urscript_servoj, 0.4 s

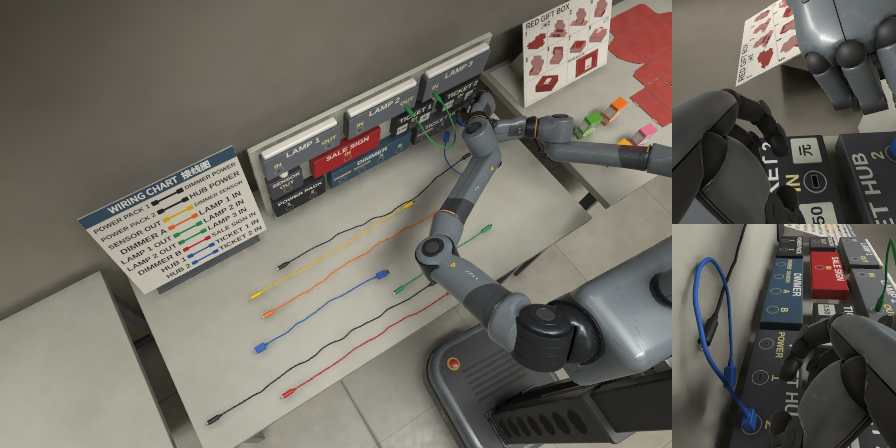R joints 40 60 -67 85 13 14 -3, 691 -175 84, 81 13 -57, 0 97 23, 15, tips 17 25 107, 26 67 109, 6 44 75, -13 41 67. L joints 56 19 -60 75 11 -29 -5, 731 -116 186, 81 1 -59, -16 96 -21, 14, tips 18 -25 107, 26 -68 109, 6 -44 75, -13 -40 66. Torso joints 642. Base. Camera 95 638 1279, 38 -19 -90, -45 -89 0
servoj([0.7064, 1.0424, -1.1776, 1.4806, 0.2188, 0.2394, -0.0530]) # right
rq_move(216) # right
set_thumb([0.017, 0.025, 0.107]) # right
set_index([0.026, 0.067, 0.109]) # right
set_middle([0.006, 0.044, 0.075]) # right
set_ring([-0.013, 0.041, 0.067]) # right
servoj([0.9847, 0.3344, -1.0512, 1.3086, 0.1853, -0.5018, -0.0831]) # left
rq_move(218) # left
set_thumb([0.018, -0.025, 0.107]) # left
set_index([0.026, -0.068, 0.109]) # left
set_middle([0.006, -0.044, 0.075]) # left
set_ring([-0.013, -0.040, 0.066]) # left
set_torso([0.642])
set_base([0.000, 0.000, 0.0000])

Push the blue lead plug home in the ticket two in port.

servoj([0.6183, 0.8800, -1.0008, 1.4957, 0.1965, -0.0220, -0.1076]) # right
rq_move(211) # right
set_thumb([0.017, 0.024, 0.107]) # right
set_index([0.026, 0.069, 0.109]) # right
set_ring([-0.013, 0.040, 0.066]) # right
servoj([0.9954, 0.3652, -1.0625, 1.3686, 0.1904, -0.5381, -0.0584]) # left
rq_move(217) # left
set_middle([0.006, -0.044, 0.074]) # left
set_ring([-0.013, -0.041, 0.066]) # left
set_torso([0.640])
set_base([0.000, 0.000, -0.0001])
